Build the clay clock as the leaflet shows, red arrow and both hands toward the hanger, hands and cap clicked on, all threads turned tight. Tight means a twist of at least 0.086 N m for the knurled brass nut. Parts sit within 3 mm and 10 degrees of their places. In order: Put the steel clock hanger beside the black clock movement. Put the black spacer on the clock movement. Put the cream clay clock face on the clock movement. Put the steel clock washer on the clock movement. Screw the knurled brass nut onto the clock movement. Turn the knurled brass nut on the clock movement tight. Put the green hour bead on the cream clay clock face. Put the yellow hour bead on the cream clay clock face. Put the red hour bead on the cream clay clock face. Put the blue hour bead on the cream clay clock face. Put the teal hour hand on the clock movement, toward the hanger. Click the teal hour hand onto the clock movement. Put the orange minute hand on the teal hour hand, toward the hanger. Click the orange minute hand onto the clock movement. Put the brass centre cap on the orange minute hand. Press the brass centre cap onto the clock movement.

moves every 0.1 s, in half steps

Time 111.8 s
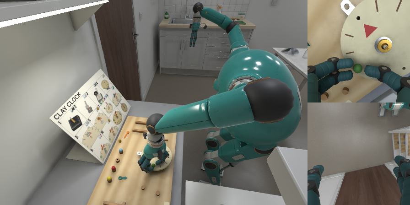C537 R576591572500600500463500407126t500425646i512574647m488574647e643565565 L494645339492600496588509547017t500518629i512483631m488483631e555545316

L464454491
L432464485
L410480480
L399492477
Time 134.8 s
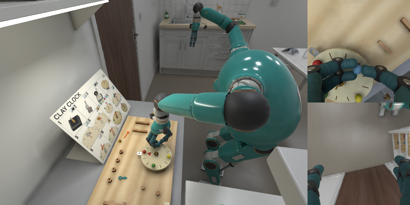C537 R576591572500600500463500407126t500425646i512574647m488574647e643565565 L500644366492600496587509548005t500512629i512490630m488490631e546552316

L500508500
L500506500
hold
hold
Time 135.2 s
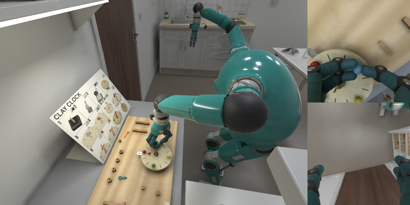C537 R576591572500600500463500407126t500425646i512574647m488574647e643565565 L500646366492600496587509548005t500512629i512490630m488490631e546553315

hold
L500502500
L500504500i500501500
Lt500499500m500501500
Lt500501500i500499500m500499500
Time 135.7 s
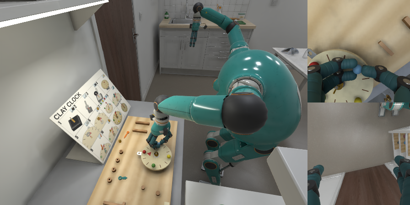C537 R576591572500600500463500407126t500425646i512574647m488574647e643565565 L500646366492600496587509548006t500512629i512490630m488490631e546554315

Lt500502500i500498500m500498500
Lt500504500i500496500m500496500
Lt500505500i500495500m500495500
Lt500503500m500495500
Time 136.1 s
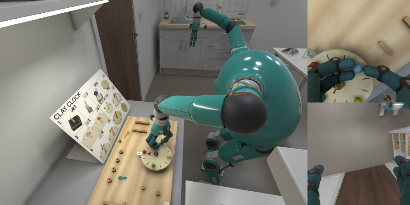C537 R576591572500600500463500407126t500425646i512574647m488574647e643565565 L500646366492600496587509548014t500517629i512486630m488485631e546554315

Li500497500
hold
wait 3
L499480498
L494460494i500501500m500501499
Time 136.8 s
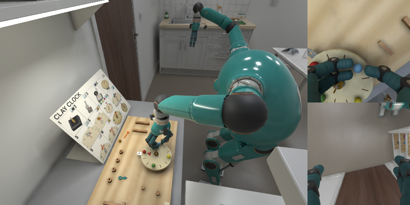C537 R576591572500600500463500407126t500425646i512574647m488574647e643565565 L500645366492600496588509548017t500518629i512483630m488483631e546552316

L474460476502488499500
L451476455504472500500
L436492441504454500500
L434500437504440500500
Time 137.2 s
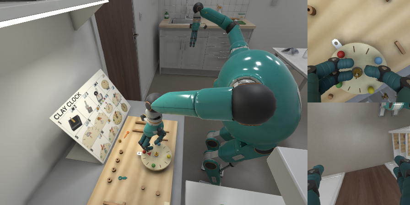C537 R576591572500600500463500407126t500425646i512574647m488574647e643565565 L493639359493600497580508559017t500518629i512484630m488484630e548549316

L433506436506430499500
L433506436505430497500
L431506437503430498500
L431508437503430498500
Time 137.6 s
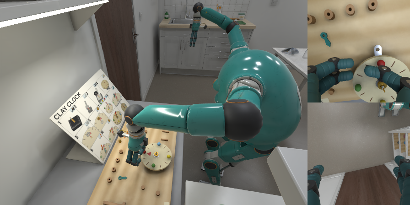C537 R576591572500600500463500407126t500425646i512574647m488574647e643565565 L478640345497600498541503591016t500518629i512484630m488484630e543560314

L438508440503430498500
L445506449502434499500
L458504462499448498500
L471504475499464498500
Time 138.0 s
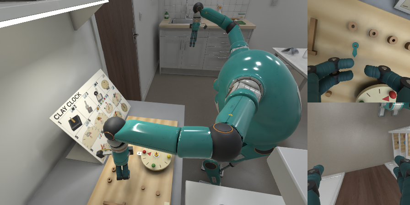C537 R576591572500600500463500407126t500425646i512574647m488574647e643565565 L465641332500600500488500599016t500518629i512484630m488484630e537576312

L484502486500480500500
hold
hold
hold
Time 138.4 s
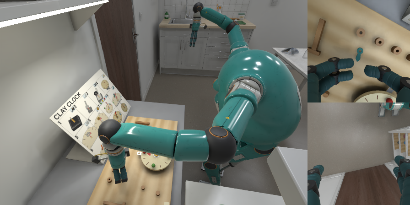C537 R576591572500600500463500407126t500425646i512574647m488574647e643565565 L463642330500600500479500598016t500518629i512484630m488484630e536579313

L499518498500498500500
L501538497
L501552497500498500500
L499552498
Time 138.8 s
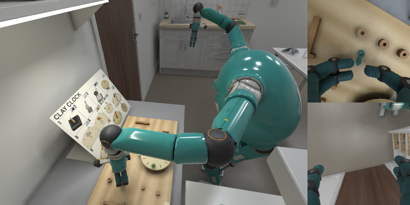C537 R576591572500600500463500407126t500425646i512574647m488574647e643565565 L463648330500600500478500598016t500518629i512484630m488484630e536581313

L500540500
L500524500
hold
L500502500
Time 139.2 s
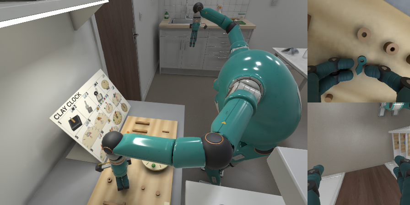C537 R576591572500600500463500407126t500425646i512574647m488574647e643565565 L463654330500600500478500598016t500518629i512485630m488484630e535584313

Lt500496500i500504500m500504500
hold
Lt500496500i500504500m500504500
Lt500496501i500504501m500504501
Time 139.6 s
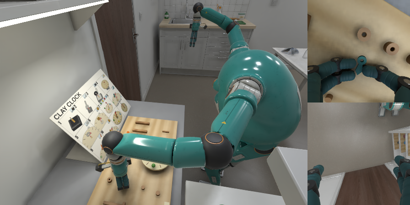C537 R576591572500600500463500407126t500425646i512574647m488574647e643565565 L463654330500600500478500598009t500514629i512488630m488488630e535584313

Li500504501m500504501
Lt500497500i500505500m500505500
Lt500499500i500505500m500502500
Lt500500499i500501499m500501499
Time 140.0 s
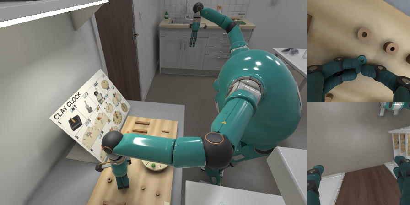C537 R576591572500600500463500407126t500425646i512574647m488574647e643565565 L463654330500600500478500598004t500512630i512491631m488490631e535584313

Lt500498498i500501498m500502498
Lt500497498i500502498m500503498
hold
hold
L500494500t500496498
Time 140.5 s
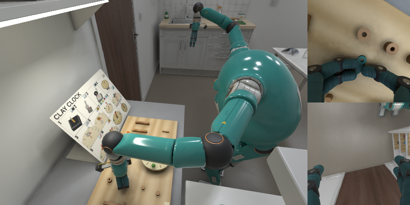C537 R576591572500600500463500407126t500425646i512574647m488574647e643565565 L463654330500600500478500598004t500512629i512492630m488490630e535584313

L500484500
L501470502500498500500
L502460503500496500500
L506460506500484500500
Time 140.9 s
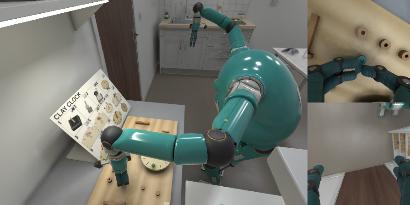C537 R576591572500600500463500407126t500425646i512574647m488574647e643565565 L463647331500600500475500597004t500512629i512491630m488489631e536581313

L510466508499470498500
L517472513499450498500
L523474519500434500500
L530480522500422500500
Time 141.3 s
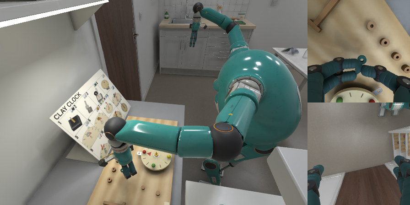C537 R576591572500600500463500407126t500425646i512574647m488574647e643565565 L467642333500600500445500583004t500512629i512491630m488489631e538575312

L533484524500416500500
L533490524500414500500
L532494525500414500500
L533496527500414500500
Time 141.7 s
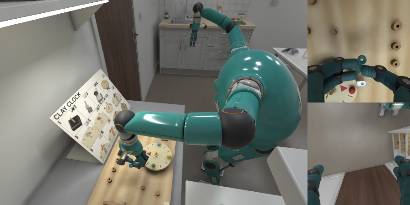C537 R576591572500600500463500407126t500425646i512574647m488574647e643565565 L474639338500600500406500535004t500512629i512491630m488489631e542564313

L534498526500414500500
L534500526500414500500e514464508
L534500526500414500500
L533498527500414500500
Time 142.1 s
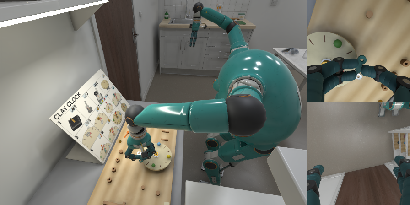C537 R576591572500600500463500407126t500425646i512574647m488574647e643565565 L482639345500600500406500466004t500512629i512491630m488489631e545555315

L533500524500414500500
L531500523500412500500
L529500520502414499500
L523500519502414499500
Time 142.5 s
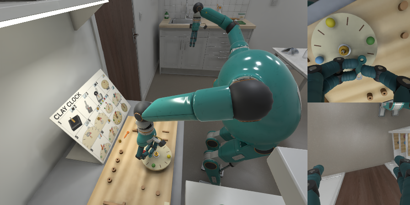C537 R576591572500600500463500407126t500425646i512574647m488574647e643565565 L488639350500600500446500416004t500512629i512491630m488489631e547547318

L519500516500416500500
L518500515500424500500
L514500512500436500500
L510500508500456500500
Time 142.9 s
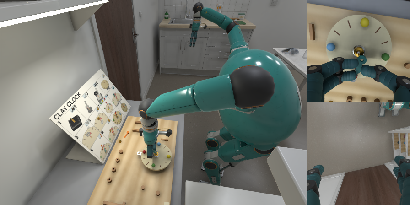C537 R576591572500600500463500407126t500425646i512574647m488574647e643565565 L492639352500600500490500400004t500512629i512491630m488489631e548542322

L508500505500474500500
L504500502500488500500
hold
hold
Lm500504498
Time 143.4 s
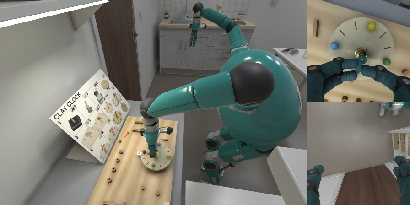C537 R576591572500600500463500407126t500425646i512574647m488574647e643565565 L493639353500600500503500400004t500512629i512491630m488489631e548540323

L500502500
L502510499
L501518497
L499518498
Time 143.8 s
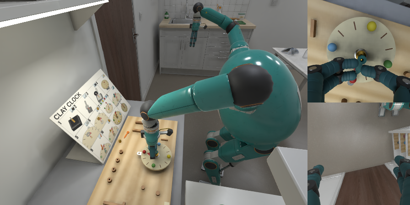C537 R576591572500600500463500407126t500425646i512574647m488574647e643565565 L493642353500600500502500400004t500512629i512491630m488490631e548541323

L499512498
L500508500e498510492
L500508500
L500506500
